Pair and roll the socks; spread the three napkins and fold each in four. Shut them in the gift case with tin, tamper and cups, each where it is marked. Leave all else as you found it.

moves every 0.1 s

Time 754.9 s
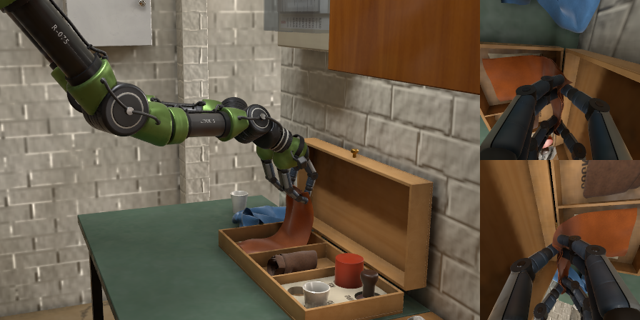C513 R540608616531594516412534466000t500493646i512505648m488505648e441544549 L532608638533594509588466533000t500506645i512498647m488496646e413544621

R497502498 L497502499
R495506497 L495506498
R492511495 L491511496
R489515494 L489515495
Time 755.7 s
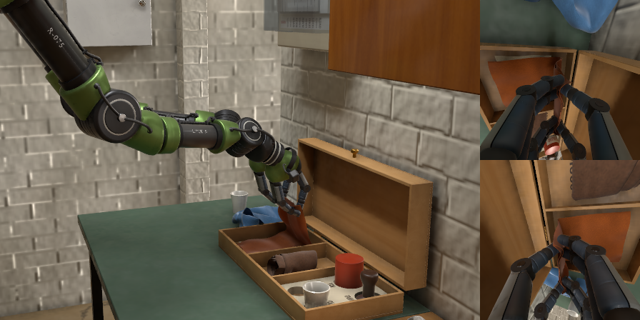C513 R535616613531594516412534466000t500493646i512505648m488505648e437547546 L527616635533594509588466533000t500506645i512498647m488496646e409547620

R484515492500500501500 L484516493
R484515492 L483515493499500501500
R484515492499500501500 L483514493
R483515492 L482515492
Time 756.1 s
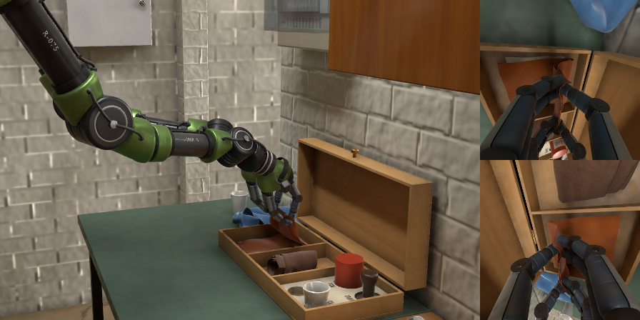C513 R530621611530594515412533466000t500493646i512505648m488505648e433550544 L521621633532594508588467533000t500506645i512498647m488496646e404550619

R483514492499500501500 L483514492500499501500
R483514491499500502500 L483514492500500502500
R483514491499500503500 L483513492499500503500
R483514491499500503500 L483514492499500503500
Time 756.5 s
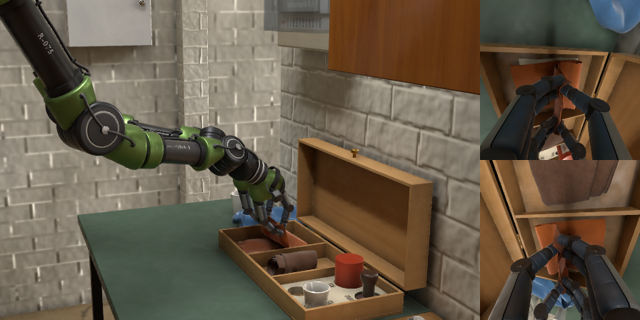C513 R524626608528595514411531466000t500493646i512505648m488505648e430552541 L516626630530595508589469534000t500506645i512498647m488496646e401552618

R482514491499500503500 L482514492499500503500
R482513491499500503500 L482513492499500503500
R482513491499500503500 L482512492499500503500
R483512491499501503500 L482512492498500503500
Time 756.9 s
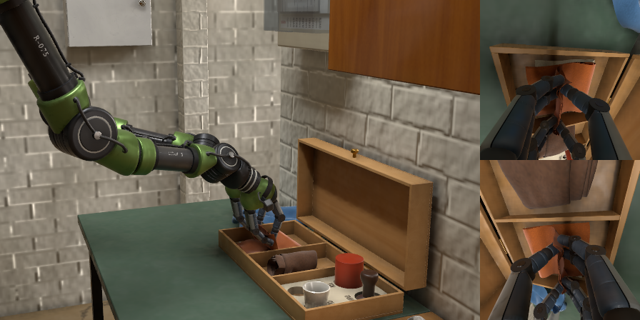C513 R518631605524596513410528465000t500493646i512505648m488505648e426554539 L510631627527596507590472534000t500506645i512498647m488496646e397553617

R485510493499501503500 L485510493499500503500
R488508494 L488508495499500502500
R492505496499500502500 L492505497
hold
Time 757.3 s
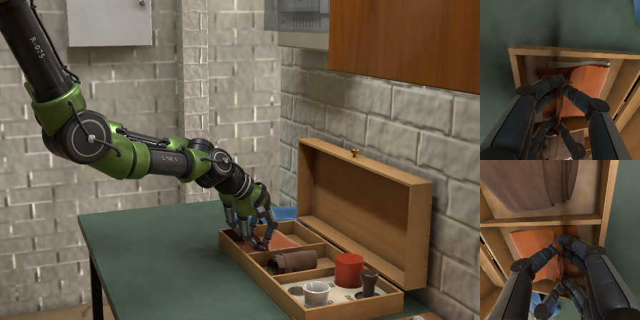C513 R514634604522597512409525466000t500493646i512505648m488505648e424555538 L506634626524597506591475534000t500506645i512498647m488496646e395555617

hold
hold
hold
Rt500523487i500480490m500482490 L499499500500500501500t500479488i500517491m500516492
R499499499t500510494i500492495m500493495 Lt500491494i500505495m500505496
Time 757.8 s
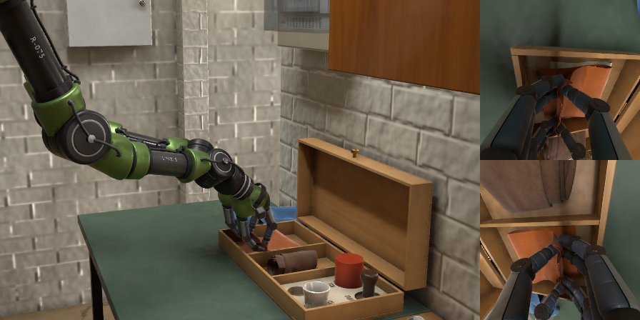C513 R514635603521597512409524465000t500493646i512505648m488505647e424555538 L506635625524597505591476534000t500506645i512498647m488496646e395555617

R498499499500500501500t500495498i500506498m500506498 L497498499499500502500t500506499i500491499m500493499
R496498498499500502500t500490500i500511499m500511500 L496498499499500502500t500511500i500488499m500488500
R495498498499500503500t500488500i500512499m500512500 L495498498499500503500t500513502i500485501m500488501
R494497498498500504500t500492501m500508501 L494497497499500504500t500509502i500490501m500492501
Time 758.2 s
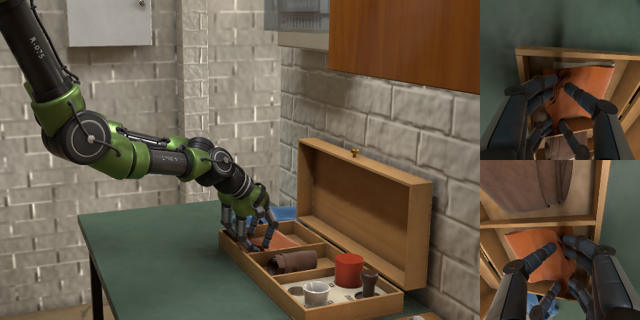C513 R513634603519598511409521465014t500484645i512514646m488515647e424555537 L504634625521598505591479535014t500516645i512486646m488485646e395555617

R494495498t500497500i500504500m500503500 L494495497t500503501i500496501
R494491498499500503500i500501500 L494491498499500503500m500500501
R494486498i500499501 L495486498t500499500m500501500
R495480498 L495481498499500501500m500501500
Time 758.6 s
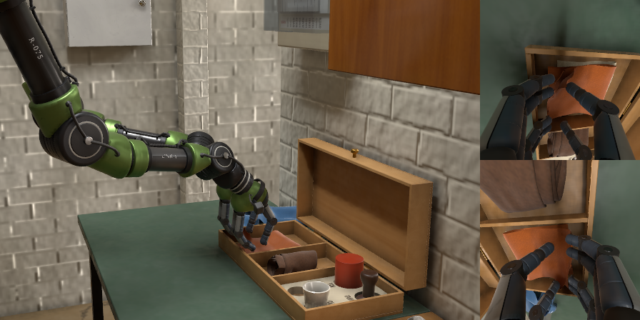C513 R511631602516598510408518465017t500482645i512516647m488516647e423556537 L503631624518598503592482535017t500518646i512484647m488484647e393555617

R496478498 L495477499
R496476500 L496476499
R497476500 L497476500
R496476501500500499500 L497476501501500499500
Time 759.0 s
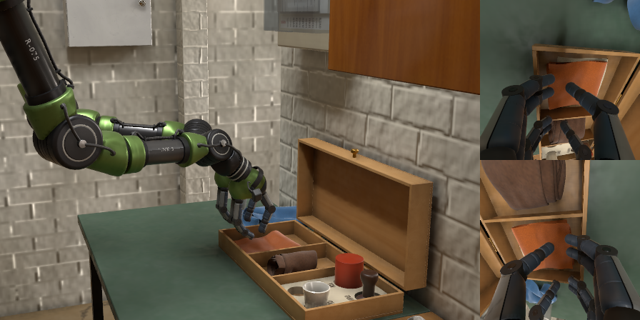C513 R510624602516598510408518465016t500482645i512516647m488516647e421557535 L502623624518598503592482535016t500517646i512484647m488484647e390556617

R496477501500500498500 L496477501501500498500
R496477502501500498500 L496477502
R497480502501500498500 L496480502501500498500
R497484502 L497484502
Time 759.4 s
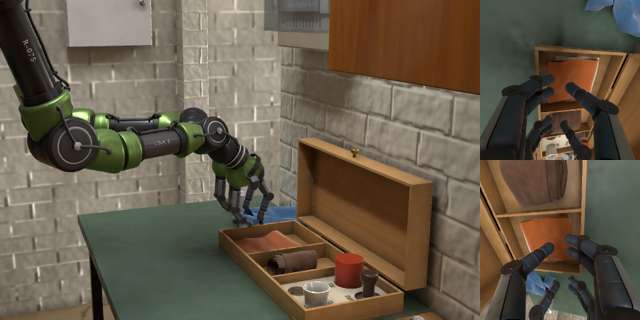C513 R509616603518598511408521465016t500482645i512516647m488516647e419558534 L501616625520598504592480535016t500517646i512484647m488484647e387557617

hold
L499495501
R499498500 L499498500
hold
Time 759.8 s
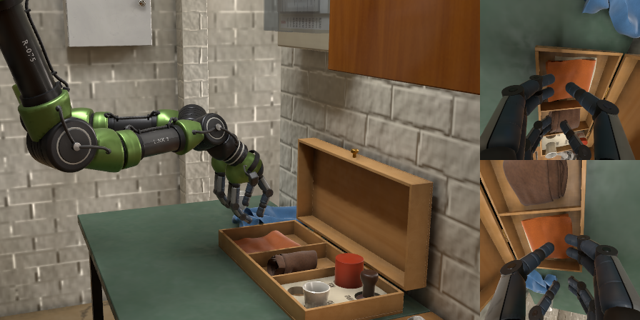C513 R509615603518598511409521465016t500482645i512516647m488516647e418558533 L501615625520598504591479535016t500517646i512484647m488484647e387558617

hold
hold
R498497495500502500500t500492500i500508500m500508500 L496496503500499499500
R497494489500504500500 L492493507500497499500
R495490481500507499500 L487490512500493499500
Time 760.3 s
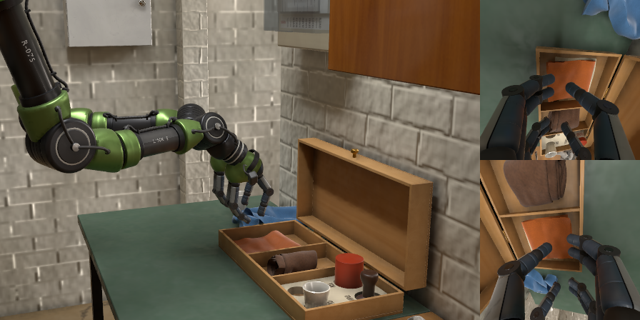C513 R509614602518598510408521467026t500477645i512521647m488521647e418558533 L500614626521598505591479536016t500517646i512484647m488484647e385558617

R494486475501510499500m500503500 L483486515500490499500
R492485469502515498500 L478484518499485498500
R491484467504519498500 L476483520499481497500
R490486468505522497500 L476486520498478496500
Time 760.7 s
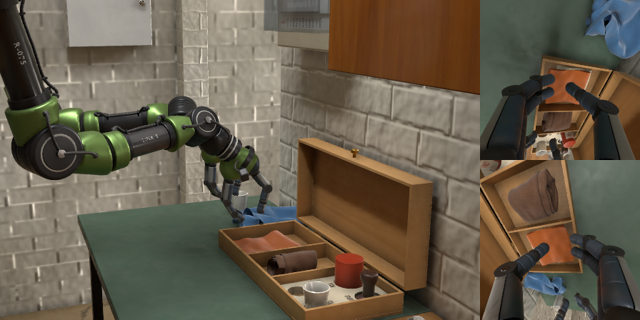C513 R507610592521597510404523482032t500475645i512524647m488524647e412560527 L493609632522597507584478550016t500517646i512484647m488484647e380560617

R491488472506523497500 L479489518497477495500
R492491477506522497500 L482493514496476495500
R493493481507521497500 L485495511496476494500
R493495484507520497500 L486497509496477494500
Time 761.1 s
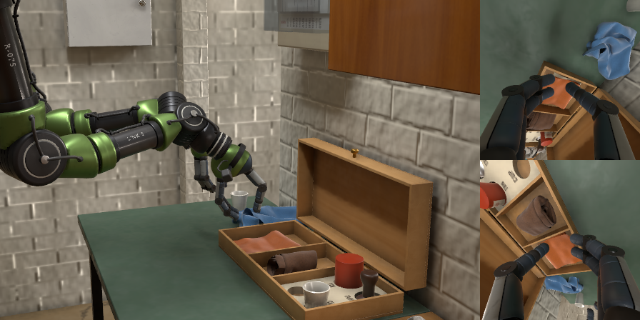C513 R504606584527596511404526509032t500475645i512524647m488524647e407561523 L487606637526596509566476572016t500517646i512484647m488484647e375561617

R494496486507519497500 L488497508496477493500
R494496488508519497500 L489497507496478492500
R494497489508518497500 L489498506495478492500
R495497490508518496500 L490498505495478492500
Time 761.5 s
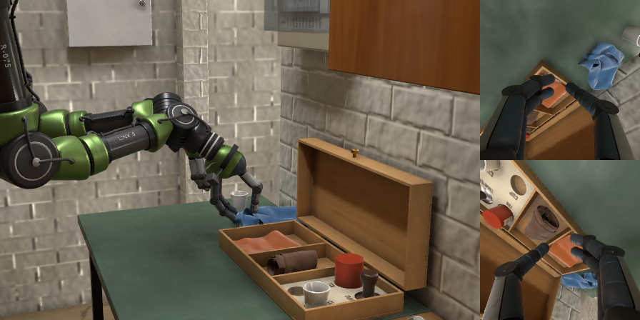C513 R502605580533593513410528532032t500475645i512524647m488524647e404562520 L483606640531594512542475587016t500517646i512484647m488484647e372561617

R495498491508518496500 L491498505495478492500
R495498491509518497500 L491498504494478492500
R495498492510517497500 L491499504494478491500
R495498492510517497500 L492499504493478491500
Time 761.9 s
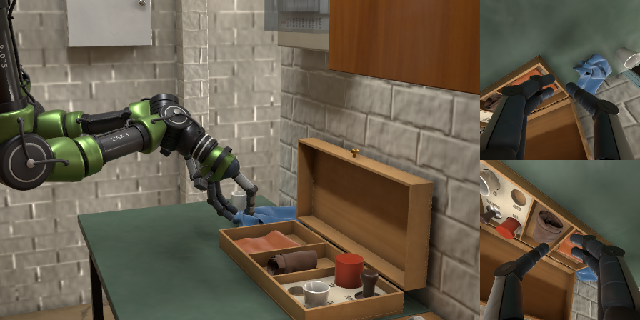C513 R501604577540591515420526553032t500475645i512524647m488524647e402562519 L481605642537592514516479596016t500517646i512484647m488484647e371561617

R495498492510517497500 L492499504493478491500
R495498492510517498500 L493499504493479492500
R495498493510516498500 L493499504492479492500
R496498493511516498500 L494499503492479492500
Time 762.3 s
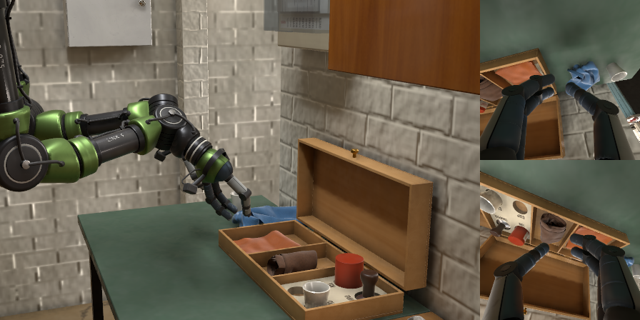C513 R500604574546587517433521571032t500475645i512524647m488524647e400562517 L479605643543589516489487599016t500517646i512484647m488484647e370561617

R496498493511517498500 L494499503491479492500
R495498493511517499500 L494499503491479492500
R495498493511517499500 L495499504490479492500
R495498493512517500500 L496499504490479493500
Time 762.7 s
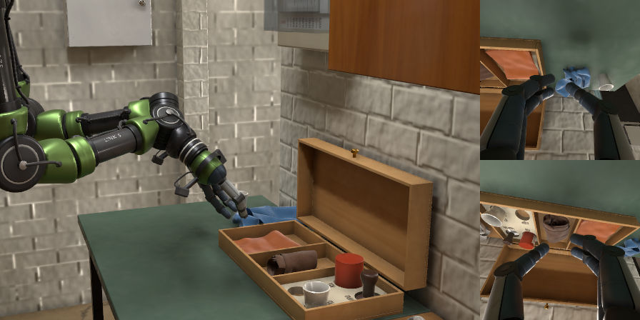C513 R499603572551584519448512585032t500475645i512524647m488524647e399562516 L477605645547586518465500594016t500517646i512484647m488484647e371561617

R495497493512517500500 L496499504490480493500
R495497493512517500500 L496500504489480493500
R495497493512517500500 L497500504489480493500
R495497493513517501500 L497499503489479493500
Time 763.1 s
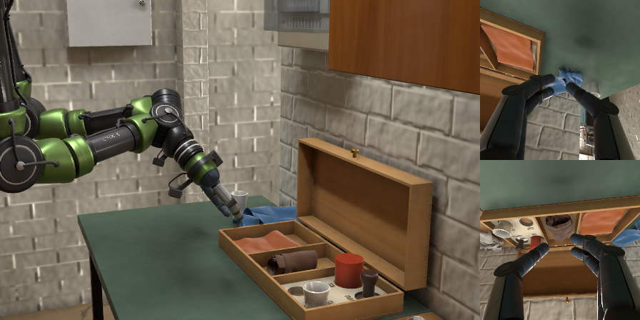C513 R497603570555581520466499594032t500475645i512524647m488524647e398562516 L476605646550584519444515582016t500517646i512484647m488484647e372561618

R495497493513517501500 L497499503489479493500
R495497493513517501500 L496499503488480493500
R495497493513518501500 L496500503488480493500
R495497493513518501500 L497500503488480493500
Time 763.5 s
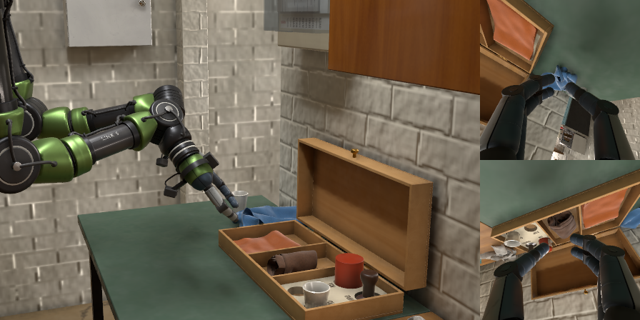C513 R496602568559578521486484598032t500475645i512524647m488524647e397562515 L475605647552583520428530563016t500517646i512484647m488484647e373561618

R495497493514517501500 L497500503488480493500
R495497494514517501500 L497499503488481493500
R495497494514517502500 L497499503488481493500
R495496494513517502500 L497499502487481493500
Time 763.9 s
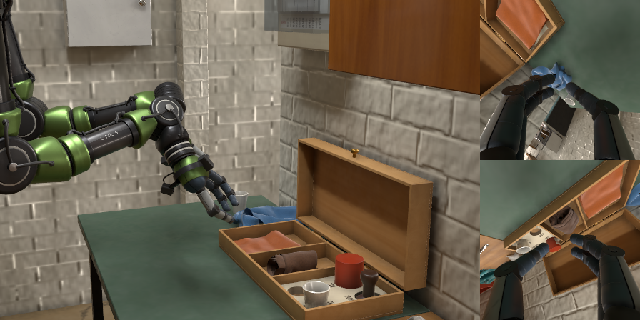C513 R495601566562575522506468594032t500475645i512524647m488524647e397562514 L475605648555581521419544540016t500517646i512484647m488484647e373561619

R495496495513516501500 L498500502487480494500
R495496495513516501500 L498499502487480494500
R495497496514516501500 L498499502487481494500
R494496496514515501500 L498499501487481494500
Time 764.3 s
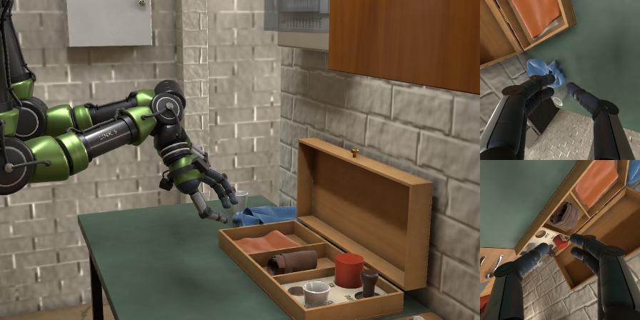C513 R493600564565573521524454585032t500475645i512524647m488524647e395562513 L474605649556580522417554513016t500517646i512484647m488484647e373561620

R494497497513514501500 L498499501487482494500
R495497497509510501500 L499499500491487496500
L499499501495493498500
L499500500
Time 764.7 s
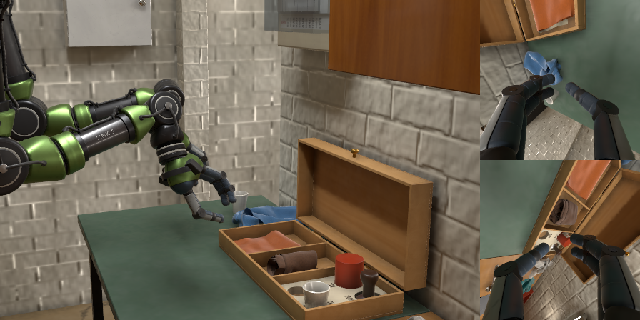C513 R492599563567571521535445575032t500475645i512524647m488524647e394562512 L474605649556580522419559493016t500517646i512484647m488484647e373561620

hold
R500500500
hold
R498499500502502500500 L499499500498497499500
R496498499506507500500 L499499500493491497500
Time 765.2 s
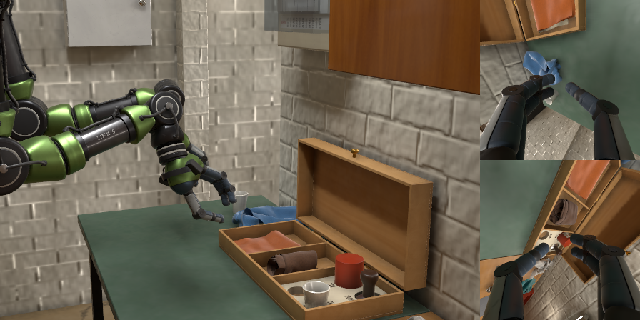C513 R492599563567571521536444575032t500475645i512524647m488524647e394562512 L474605649556580522419559491016t500517646i512484647m488484647e373561621

R495497498510511501500 L499499501489485496500
R494496498512513501500 L500499501487482496500
R494496498513514500500 L501500501487480496500
R493496499513514500500 L502500501486480497500
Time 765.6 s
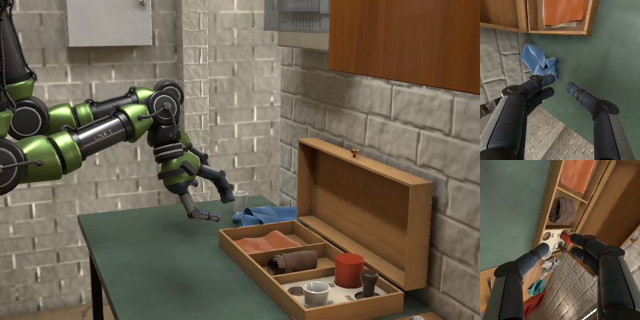C513 R491598563570569520546436561032t500475645i512524647m488524647e392562511 L474605650555580522426559468016t500517646i512484647m488484647e374561621

R493496499513514500500 L502500502486480497500
R493496499512513500500 L502500502486480497500
R493496499512513500500 L502501502486480497500
R493496499512513500500 L503501502487480498500
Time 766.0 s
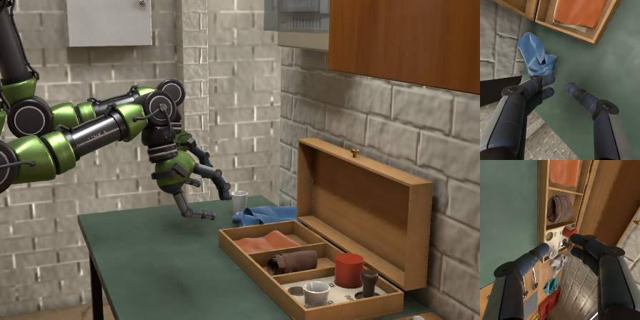C513 R489597563573566518554428543032t500475645i512524647m488524647e390562509 L475605650553582521439554443016t500517646i512484647m488484647e375561623

R493495500512513500500 L504501502487480498500
R493496500512513500500 L504501502487480498500
R493496501512513499500 L505501502487480498500
R492496501512513499500 L505501502487480499500
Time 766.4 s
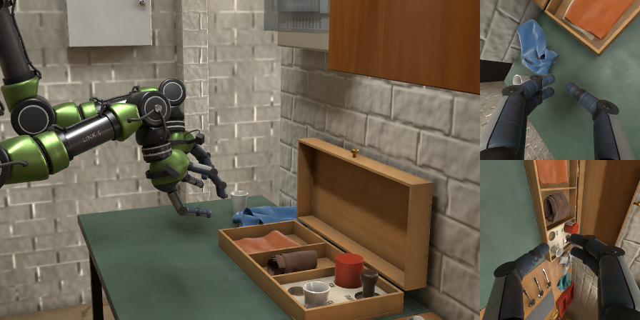C513 R487595563576563516559423524032t500475645i512524647m488524647e387562507 L477606651550584521456545422016t500517646i512484647m488484647e376560624

R492495501512513499500 L505501502488479499500
R492495501512513499500 L505501503488479499500
R492495501512512498500 L505502502488479499500
R492496501513512498500 L506502502488479499500
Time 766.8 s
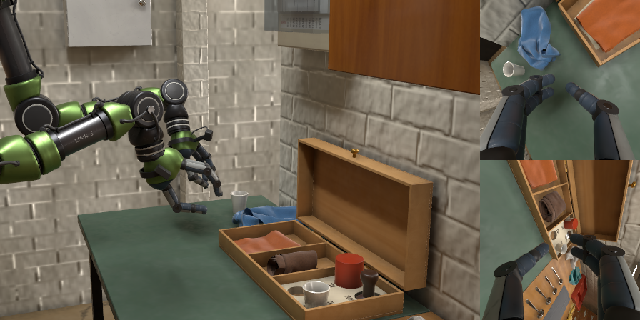C513 R484594563579560513560420504032t500475645i512524647m488524647e384561504 L479607652545587520477533408016t500517646i512484647m488484647e378560625

R493496501513512498500 L506502502489479499500
R492496502513513498500 L507502502489478499500
R492495502513513498500 L507502502490478499500
R493495502513512498500 L508503502490478500500
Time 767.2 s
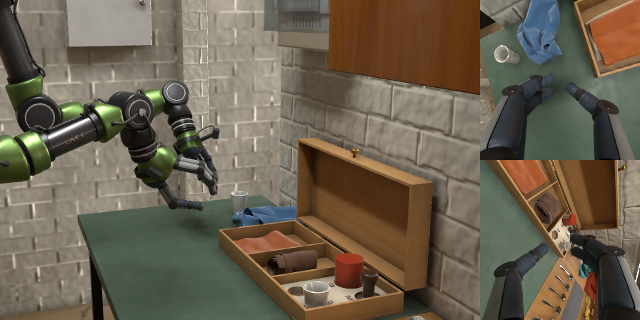C513 R482592564582557509557420483032t500475645i512524647m488524647e381560501 L482608653541589520502521402016t500517646i512484647m488484647e379559626

R493496502513512497500 L509504503491478500500
R493496502513512497500 L510504503491478500500
R493496503513512497500 L510505502492477500500
R494496503513511497500 L510505502492477501500
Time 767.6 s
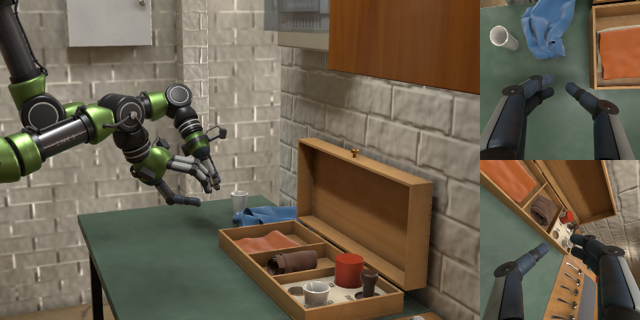C513 R480591565585553505551423463032t500475645i512524647m488524647e379559498 L485610654535592520527511404016t500517646i512484647m488484647e381559627

R494496503513511496500 L511506502493477501500
R494497503514511496500 L512506503493477501500
R494497503514511496500 L512507502494477501500
R494496504514511496500 L512508502494477500500
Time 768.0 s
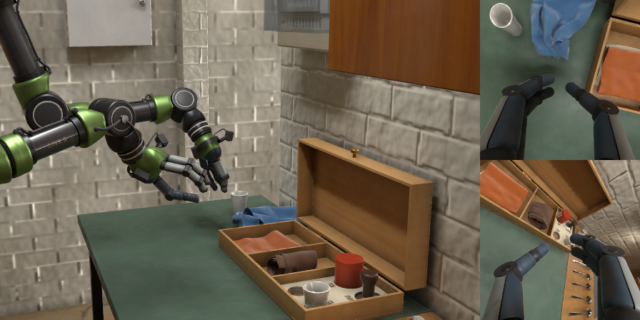C513 R479590566587549502542428445032t500475645i512524647m488524647e377558494 L489612655527594521552504415016t500517646i512484647m488484647e384558627

R494496505515512496500 L513509502495477500500
R494497505515512495500 L513509503496476499500
R494497506515512494500 L512510503496476498500
R494497506515512494500 L511511502497476497500
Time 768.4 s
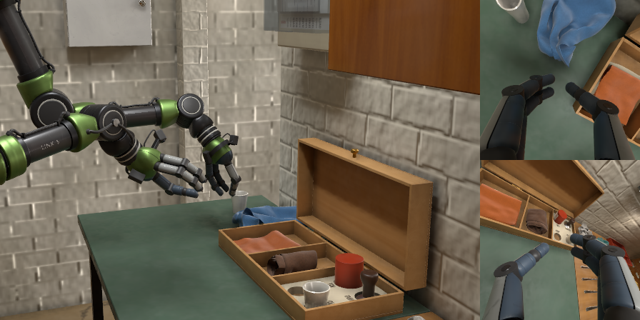C513 R477589567590544497529437428032t500475645i512524647m488524647e377557490 L493616656521595522574499433016t500517646i512484647m488484647e387557627

R493496507516512493500 L511511502497476497500
R492497508517512493500 L511513502497476497500
R492497509517512492500 L512515502498476496500
R493497510517512492500 L512518502498477496500
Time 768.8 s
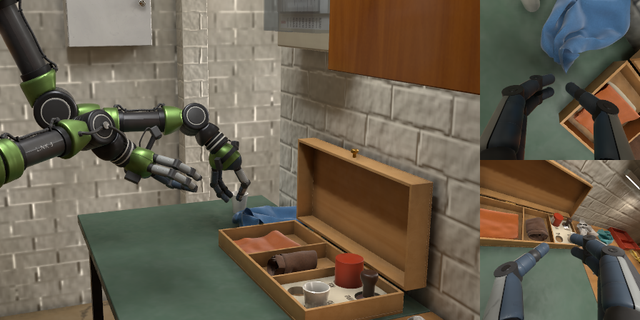C513 R475588570592538491513450414032t500475645i512524647m488524647e379557487 L497620657517595524590495456016t500517646i512484647m488484647e390556627

R493497510516511492500 L511518502498478496500
R494497510515509492500 L510517502499481496500
R494498508513508493500 L507515501499484496500
R495498506510506495500 L505511501500488497500
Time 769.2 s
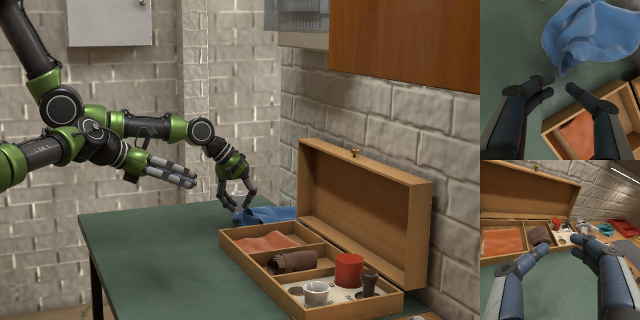C513 R474587573594531486498465406032t500475645i512524647m488524647e383557486 L501627658515595526597490479016t500517646i512484647m488484647e394555626

R496498505507504496500 L503507500500492498500
L501504500
hold
hold
